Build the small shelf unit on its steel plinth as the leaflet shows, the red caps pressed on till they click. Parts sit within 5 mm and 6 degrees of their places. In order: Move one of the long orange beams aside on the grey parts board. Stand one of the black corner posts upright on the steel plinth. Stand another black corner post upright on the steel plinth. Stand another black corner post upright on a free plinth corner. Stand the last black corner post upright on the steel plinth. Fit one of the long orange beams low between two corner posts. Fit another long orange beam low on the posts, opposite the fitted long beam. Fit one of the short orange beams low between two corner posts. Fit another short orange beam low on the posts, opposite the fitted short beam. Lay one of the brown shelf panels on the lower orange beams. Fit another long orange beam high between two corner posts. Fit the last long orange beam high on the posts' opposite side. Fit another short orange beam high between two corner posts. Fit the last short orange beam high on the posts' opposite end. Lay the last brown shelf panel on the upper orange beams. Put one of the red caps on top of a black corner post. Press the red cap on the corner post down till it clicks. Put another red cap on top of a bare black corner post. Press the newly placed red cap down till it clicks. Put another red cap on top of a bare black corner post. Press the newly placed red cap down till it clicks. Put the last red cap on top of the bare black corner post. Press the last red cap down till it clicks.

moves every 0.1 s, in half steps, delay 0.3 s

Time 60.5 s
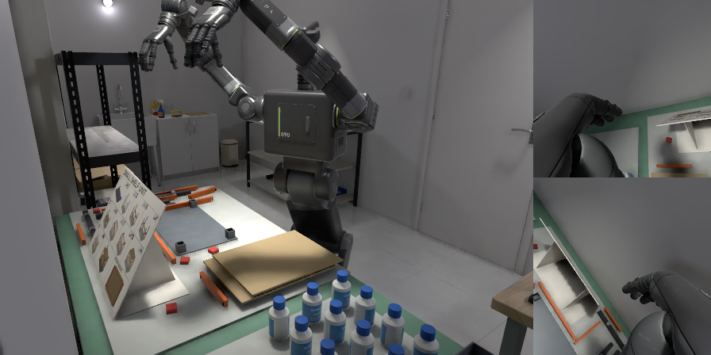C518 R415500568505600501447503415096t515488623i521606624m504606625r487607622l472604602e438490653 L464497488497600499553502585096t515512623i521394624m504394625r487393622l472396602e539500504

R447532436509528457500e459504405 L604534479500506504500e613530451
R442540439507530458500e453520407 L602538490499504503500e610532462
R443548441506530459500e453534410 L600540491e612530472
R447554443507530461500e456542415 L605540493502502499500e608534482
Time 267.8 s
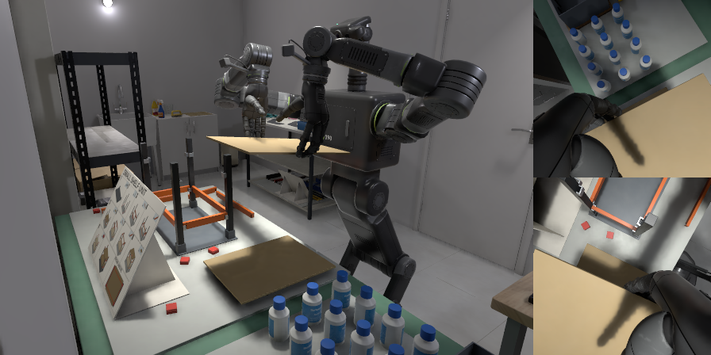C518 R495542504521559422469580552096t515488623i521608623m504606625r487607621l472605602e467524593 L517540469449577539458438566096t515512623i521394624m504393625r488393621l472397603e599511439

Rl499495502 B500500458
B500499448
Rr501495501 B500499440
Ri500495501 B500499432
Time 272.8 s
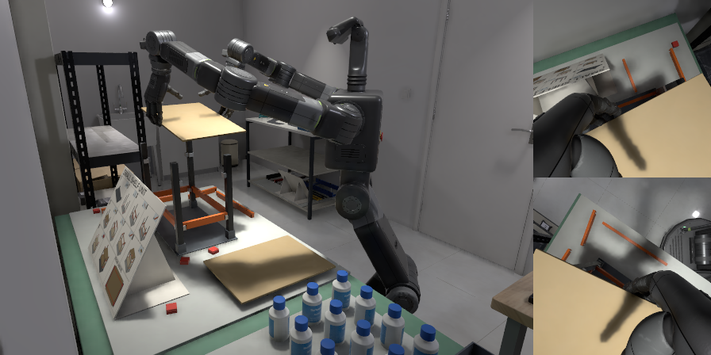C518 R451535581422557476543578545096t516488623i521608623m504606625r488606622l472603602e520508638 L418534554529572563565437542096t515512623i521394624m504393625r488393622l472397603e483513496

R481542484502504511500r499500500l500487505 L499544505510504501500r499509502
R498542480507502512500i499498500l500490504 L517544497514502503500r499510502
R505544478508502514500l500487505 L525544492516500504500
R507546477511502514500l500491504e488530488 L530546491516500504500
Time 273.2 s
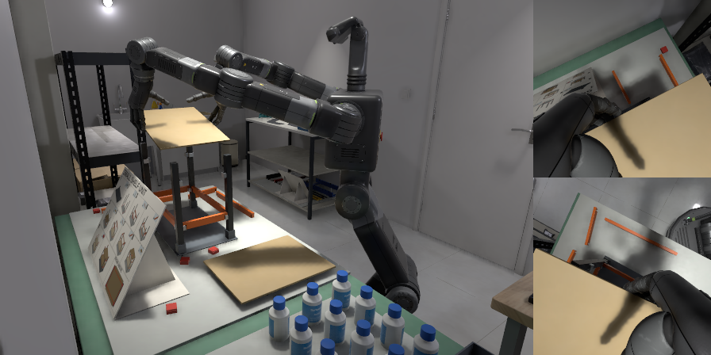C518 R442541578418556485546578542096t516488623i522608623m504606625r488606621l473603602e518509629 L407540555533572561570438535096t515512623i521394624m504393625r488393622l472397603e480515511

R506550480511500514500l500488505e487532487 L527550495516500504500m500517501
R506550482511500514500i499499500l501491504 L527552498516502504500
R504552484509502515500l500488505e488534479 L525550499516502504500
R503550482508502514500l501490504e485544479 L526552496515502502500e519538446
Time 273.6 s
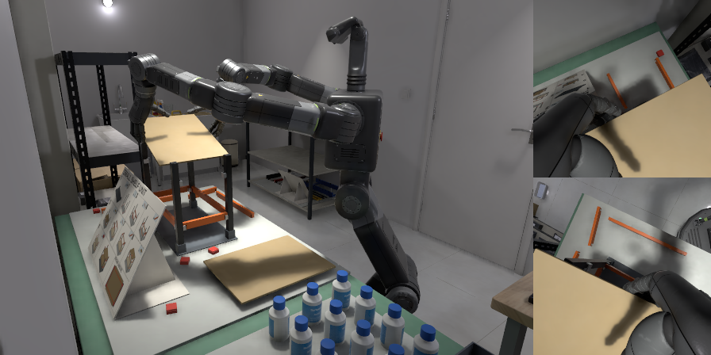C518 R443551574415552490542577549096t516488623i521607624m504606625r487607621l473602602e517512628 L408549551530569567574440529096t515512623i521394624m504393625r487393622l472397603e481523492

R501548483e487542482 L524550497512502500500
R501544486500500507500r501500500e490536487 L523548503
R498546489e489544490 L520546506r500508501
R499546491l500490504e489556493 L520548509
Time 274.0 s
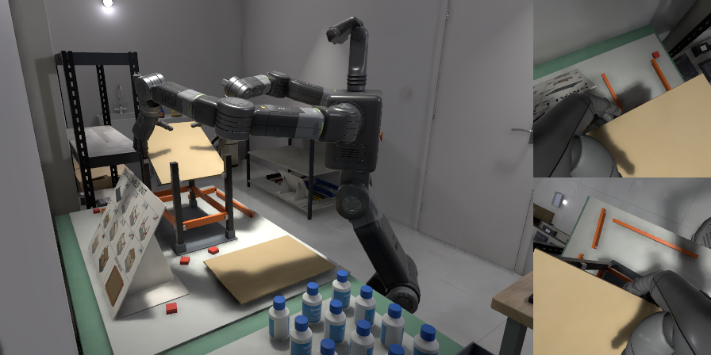C518 R445562572412548494537575556096t516488623i521607623m504606625r487607621l473603602e514519625 L410560549526564572578442524096t515512623i521394624m504394625r487394622l472397603e484532479

R498544489r500500501e490556492 L519546508
R498546489e493546488 L520550506
R498544489i498499500l500488505e494538487 L519548505r499508502
R498544489r500499500l500491504e496548493 L520548506m499516502
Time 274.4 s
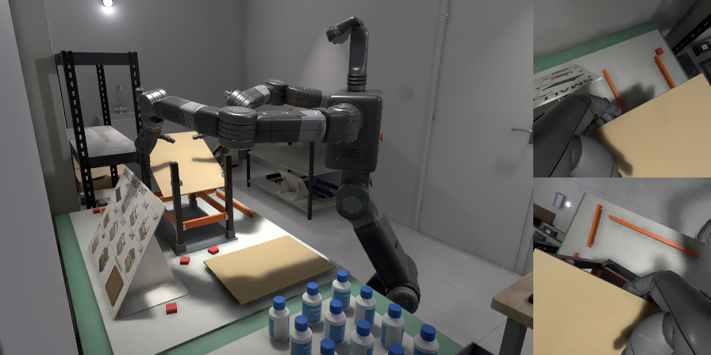C518 R446572570412547495536574557096t516488623i521607623m504606625r488607621l474603602e512527624 L411570547525563573578442523096t515512623i521394624m504394625r488394621l472397603e485536475

R495538496492500502500l500488505e497550499 L515540514498502492500r499507503
R491534501486500499500l500491504e499546505 L511538519493502488500
R488534507483502499500l500488505 L510538524490502487500
R486530508482502497500i499499500l501490504 L509536523489502486500r500508502
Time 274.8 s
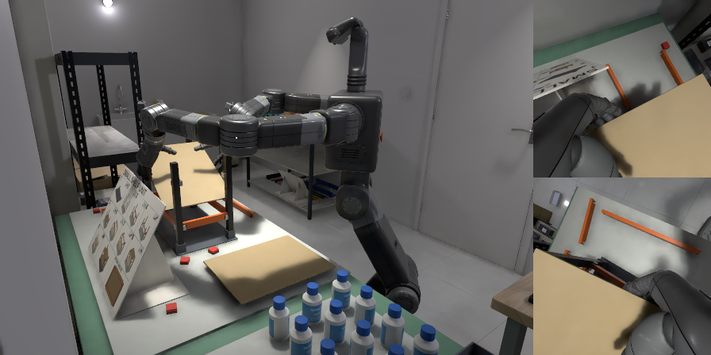C518 R447582568412547495536574557096t516488623i521608623m504606625r488607622l473603602e511536624 L412580545525563573578442523096t515512623i521394624m504394625r487394621l472397603e487540473

R486524508484500496500r499500500l501490504 L508530525489502486500
R486518508482500497500 L507524526486502485500
R486514508482502497500 L508518525487500487500
R487510506485502498500 L509514523491500489500
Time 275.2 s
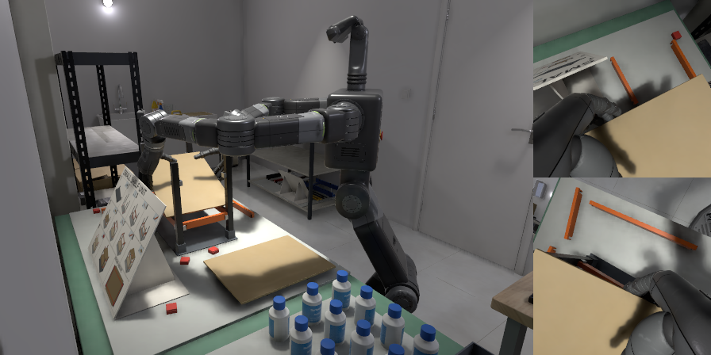C518 R447589569414550492539576551096t516488623i521608623m504606625r488607622l473603602e512543627 L411587546528566569576440527096t515512623i521394624m504393625r487393622l472397603e484541477

R488506503488500500500i500500499 L510510520494502490500
R489502502489500502500l500487505 L511508519497502490500
R493500500492502502500l500490504
R493496497 Lr500509502
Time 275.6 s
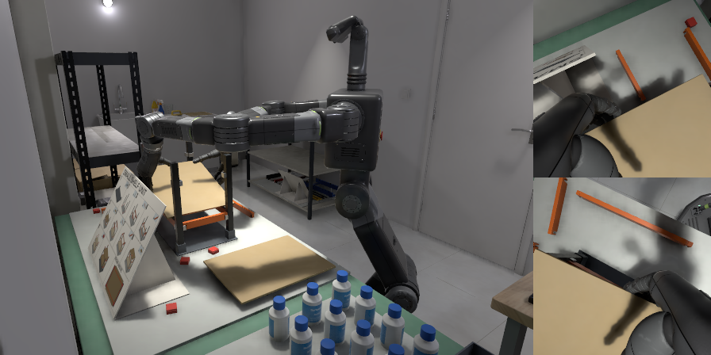C518 R445594571418555486545578543096t516488623i521608623m504606625r487607622l473603602e512546630 L410592549532571562571439534096t515512623i521394624m504393625r487393622l472397603e481541485

R492494495r500499500l500488505
Rl500491504
Ri499499500r501499500l500487505
Rl500491504
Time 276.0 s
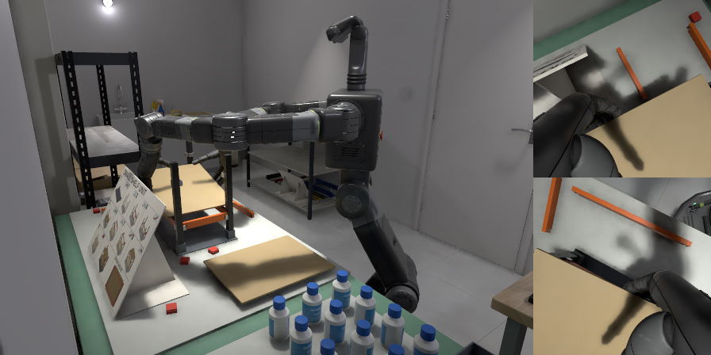C518 R445595572419556484546579541096t516488623i521608623m504606625r487607622l473603602e513547632 L410593549534572560570438535096t515512623i521394624m504393625r487393622l472397603e480541488

Rl500487505
Rl500491504
R493496497496502505500l500487505 L513500513501500495500
R491508501489502502500l500491504 L510512517494500490500
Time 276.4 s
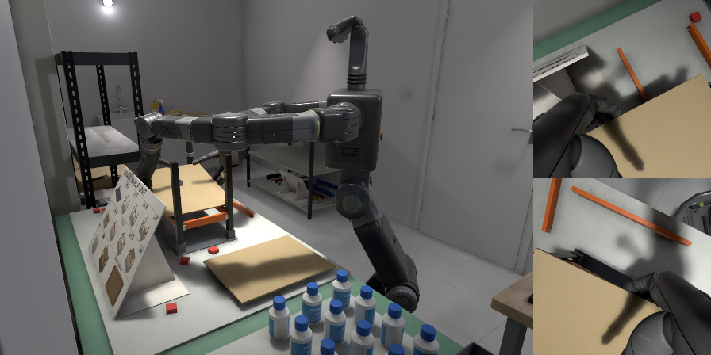C518 R445595572419556484547579541096t516488623i521608623m504606625r488607621l473603602e513547632 L410593549534572560570438535096t515512623i521394624m504393625r488393622l472397603e480541488

R489520504480502498500l500488505 L508524521487500487500
R485528509476502496500l500491504 L508530525482500485500r500508502
R485530509475502494500l500488505 L507532524482500485500
R487532506475502494500r499500500l500491504 L507534524482500485500
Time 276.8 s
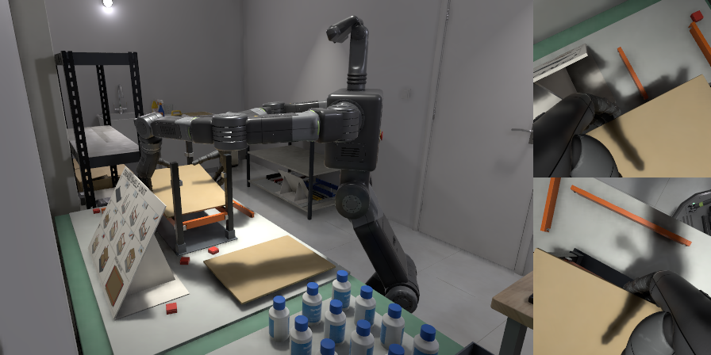C518 R445596572419557483547579540096t515488623i521608623m504606625r488607621l473602602e513548632 L409594549535573558569438537096t515512623i521394624m504394625r488393622l472397603e479541490

R488530503476502496500l500487505 L508532521482500485500m500516501
R490526499484502500500l500490504 L513526518
R492518498l500487505 L515520514496500493500
R493510497l500491504 L516516511r499508502
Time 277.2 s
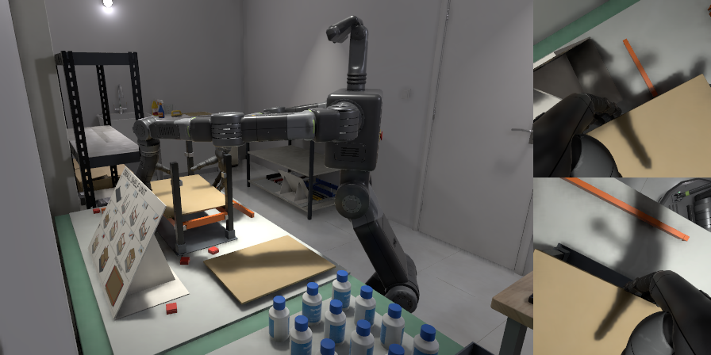C518 R443604574424560475553580528096t516488623i521608623m504606625r488607621l473603602e514554636 L408601551540578548565439545096t515512623i521394624m504394625r488393622l472397603e477542504

R493506497l500488505 L516510511
R497502499l500491504 L520506514
R498496501l500488505 L522504517r499507501
R497494499498502504500l500491504 L521506515503498493500
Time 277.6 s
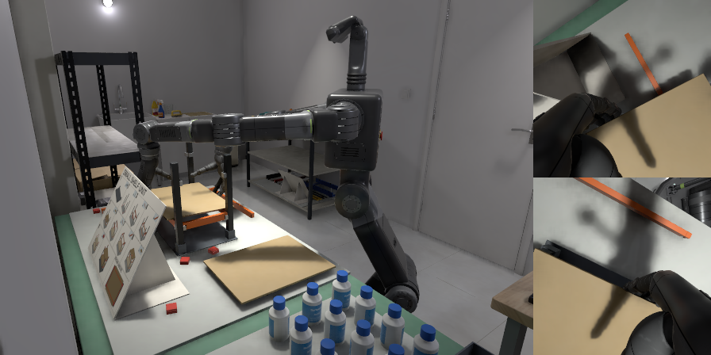C518 R443609574425560471555580524096t516488623i521608623m504606625r487607621l473603602e515558638 L408606552542580543563440549096t515512623i521394624m505394625r488393622l472397603e476544511

R493494497498502501500l500488505 L516510511505498492500
R490496495500502500500l500491504 L512510509505500490500m499516502
R490496495500504500500l500490504 L510510508505500490500r499507502
R493498497 L511506510m498515502
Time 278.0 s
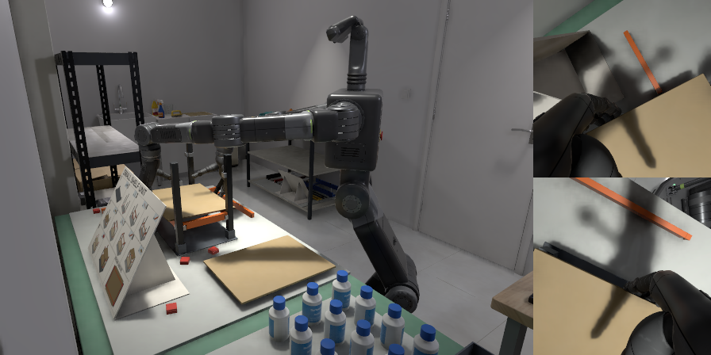C518 R444610575425560471555580524096t516488623i521607623m504606625r487607621l474603602e516558639 L408607552542580543563440549096t515512623i521394624m505394625r488394621l472397603e476544511

R499498503i499501499 L508504509r499506502
R510498508 L503502505
R517496513 L503500501r499504502e509512569
R514496512i499503498l499492503 Lm500509501r499501501e506508548
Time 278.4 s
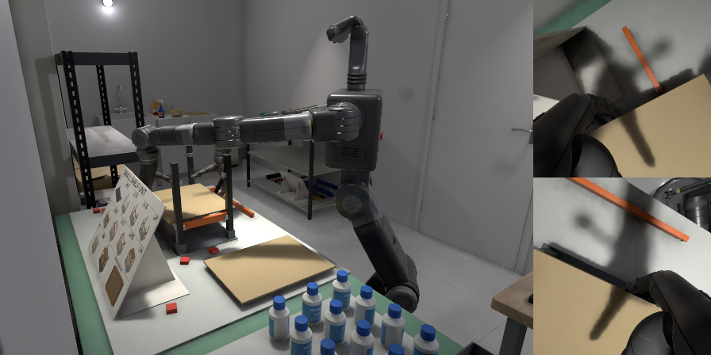C518 R444610575427563472557578525096t516488623i521607624m504606625r487607621l474602603e515558637 L408609552545578545561437548096t515512623i521394624m504395625r488395621l472397603e477546516

Ri500502499l499493503 Lm501506500r500497500
Ri501502500 L510496501502500499500m501503500r501495498
L510498501m501502500r501495498
Rl500496501 Lm500501500
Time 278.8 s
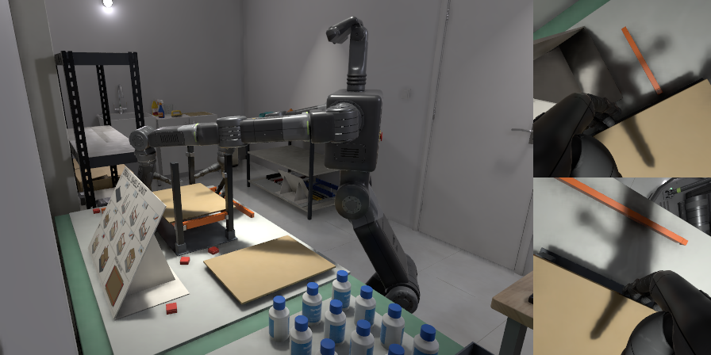C518 R446610576426561472556579524096t516488623i520604625m504606625r487607621l473595606e516559640 L407610552546577545560436548096t515512623i521394624m503402627r486399623l472397603e478548526

Rl501496501 Lm500499500
R501498502500500500500 Lm500499500
Lm500498500
Lm500499500
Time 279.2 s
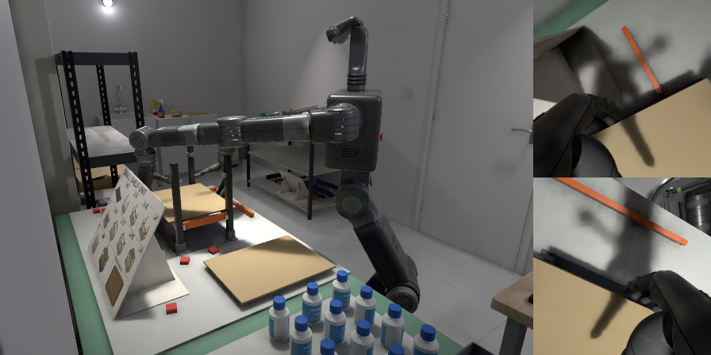C518 R446610576426561472556579523096t516488623i521606624m504606625r487607621l473594606e516559641 L407609552546576546560436547096t515512623i521394624m504400626r487394622l472397603e478548526

Rl501498501 Lm500499500
Rl501498500 Lm500499500
Lm500499500
Rl500499500 Lm500498499
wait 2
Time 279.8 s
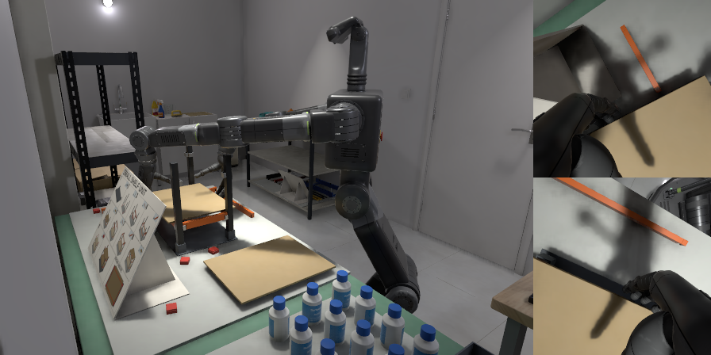C518 R446610577426561472556579524096t516488623i521606624m504606625r487607621l475592607e516558640 L407609552546576546560435547096t515512623i521394624m504396626r487393621l472397603e478548527

hold
hold
R503498501
hold
hold
Rl499500500
Rl500501500
hold
hold
hold
hold
Rl499500500
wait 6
Rl500501500
hold
Rl500504498
Rl498508497
Rl498509496
hold
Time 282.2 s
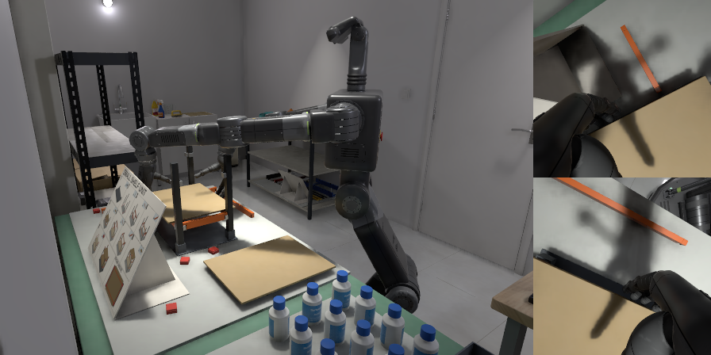C518 R446610576426561472556579524096t516488623i521606624m504606625r487607621l474595606e516558640 L407609552546576546560435547096t515512623i521394624m504394625r487393621l472397603e478548527

Rl499502499
Rl499500500
hold
Rl499500500
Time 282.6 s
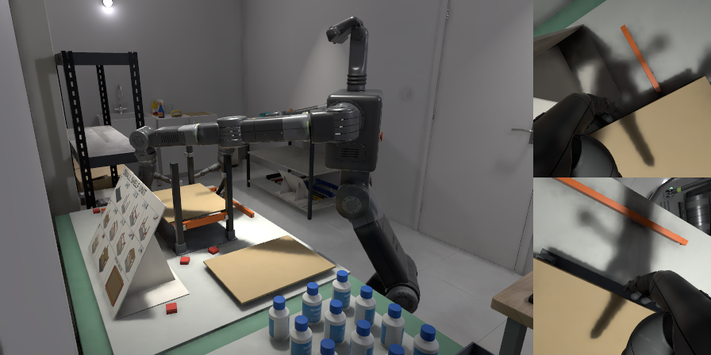C518 R446610576426561472556579524096t516488623i521606624m504606625r487607621l473603602e516558640 L407609552546576546560435547096t515512623i521394624m504394625r487393621l472397603e478548527

Rl500500501
hold
Rl501500500
Rl500501499
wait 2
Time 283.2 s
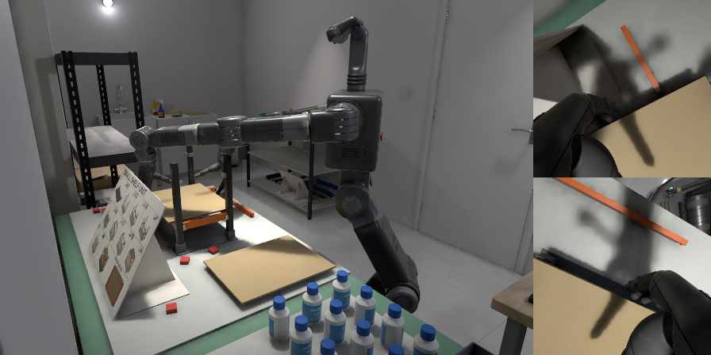C518 R446610576426561472556579524096t515488623i521606624m504606625r487607621l472602603e516558640 L407609552546576546560435547096t515512623i521394624m504394625r487393621l472397603e478548527

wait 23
R507498503 L501496497500500504500e495496449
R510498505 L504498495502500511500e488492398
R513498506 L508500490501500513500
R513494506 L506494494502500515500
R515500510 L504500495501500513500
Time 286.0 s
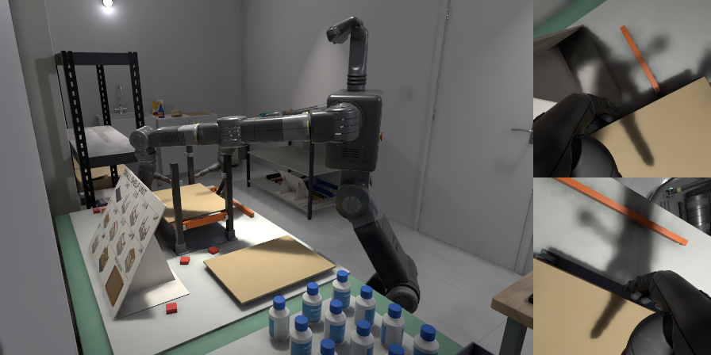C518 R446610576426561472556579524096t515488623i521606624m504606625r487607621l473601604e516559641 L407609552546576546560435547096t515512623i521394624m504394625r487393621l472397603e477548523

R512496512 L502496499502500511500
R511488510 L500486500
R511476507 L503476501
R511458507 L505458501
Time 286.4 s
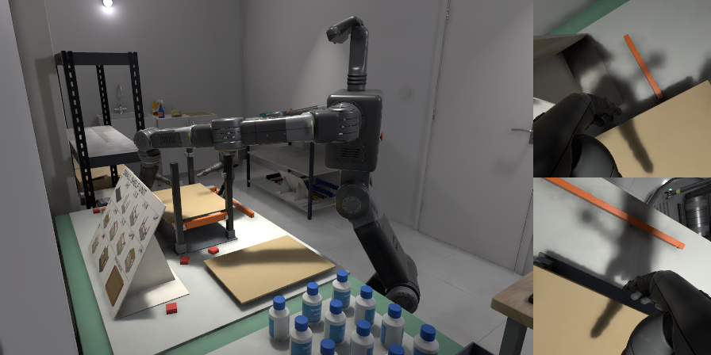C518 R449610578426561473556579524096t515488623i521606624m504606625r487607621l473601604e517559643 L407610550538580546566442547096t515512623i521394624m504394625r487393621l472397603e477546506

R509448504 L509448504
R507462503 L508458502
hold
hold
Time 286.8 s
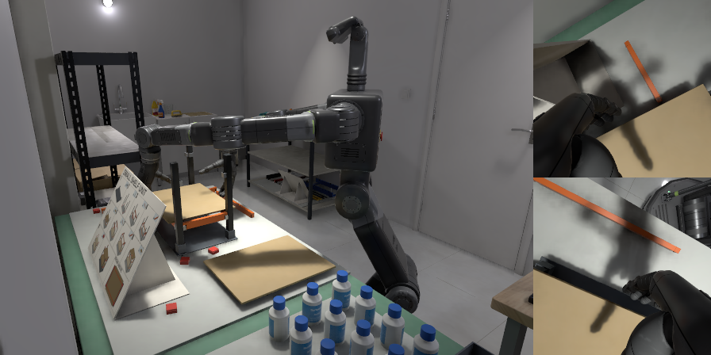C518 R450606579426561472556579524096t515488623i521606624m504606625r487607621l473601604e517557645 L406606550536581547568443546096t515512623i521394624m504394625r487393621l472397603e477544503

R501498502
hold
hold
hold
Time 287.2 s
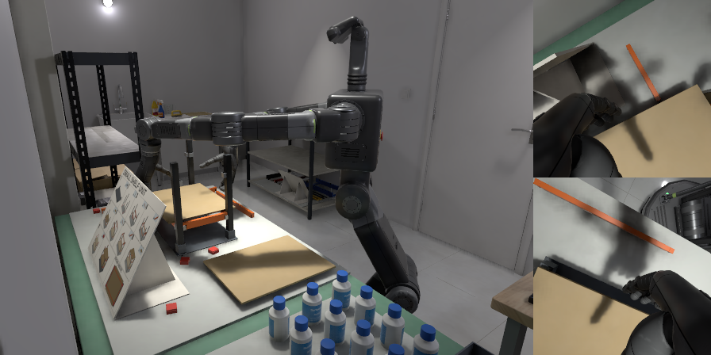C518 R451601579426561473556579524096t515488623i521606624m504606625r487607621l473601604e517554646 L407601550536581547568443546096t515512623i521394624m504394625r487393621l472397603e477541502

hold
hold
R503498501
hold
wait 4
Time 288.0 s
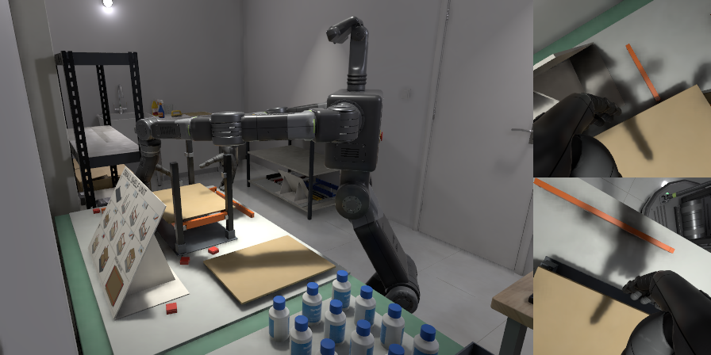C518 R451601579426561472556579524096t515488623i521606624m504606625r487607621l473601604e517554646 L407601551536581547568443546096t515512623i521394624m504394625r487393621l472397603e477541502

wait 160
L503496501
L503488501
L504478502
L504472502
L505476501
L504484500
L503492501
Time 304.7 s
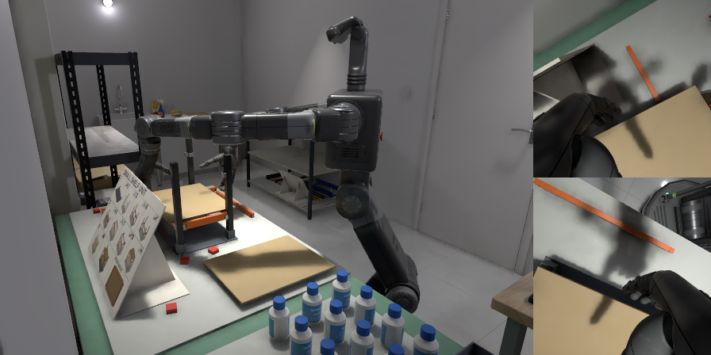C518 R451601579426561472556579524096t515488623i521606624m504606625r487607621l473601604e517554646 L407599551536581547568443546096t515512623i521394624m504394625r487393621l472397603e477540502

hold
hold
hold
hold
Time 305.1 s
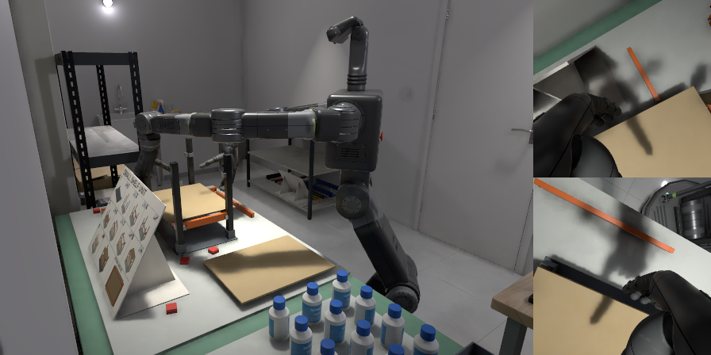C518 R451601579426561473556579524096t515488623i521606624m504606625r487607621l473601604e517554646 L407596550536581547568443546096t515512623i521394624m504394625r487393621l472397603e477539501

Lr500501500
Li501500500m501500500r500519501l500507503
Li502500500m502500500r501551488l503534505
Li503500500r502563458l507559485
Lm502500500r503544449l506553459
Ll506526455
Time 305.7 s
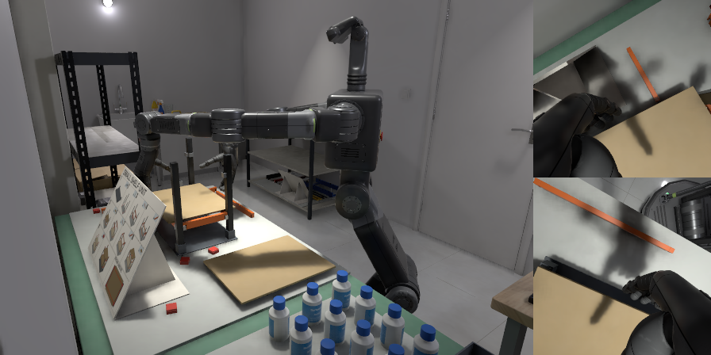C518 R451601579426561472556579524096t515488623i521606624m504606625r487607621l473601604e517554646 L407596551536581547568443546096t515512623i521394624m504394625r487405622l473402606e477539502

Ll501505474
Lr500500497l500500491
Lr500499495l500500495
Ll500499496
